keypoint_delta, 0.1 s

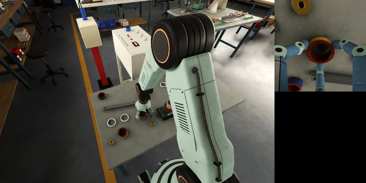R 35 683 388, 0 100 -1, -99 0 11, 53, tips 0 -34 146, 30 18 146, -30 17 146. Base. Camera 709, 0 76 65, 100 0 0

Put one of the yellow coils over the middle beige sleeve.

R500469500485500502514500499t500510497i486492495m513493496
